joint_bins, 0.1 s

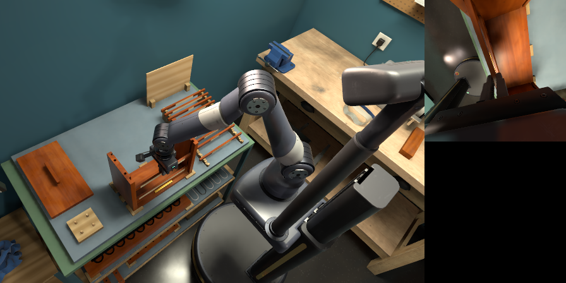R joints -47 44 87 -1 50 -43, 375 339 173, 0 -1 -100, 100 2 0, 8. Torso joints 580. Base. Camera -63 687 1146, 36 -49 -79, -65 -74 17

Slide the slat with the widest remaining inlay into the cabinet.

128 135 129 128 120 128 0 128 128 128 128
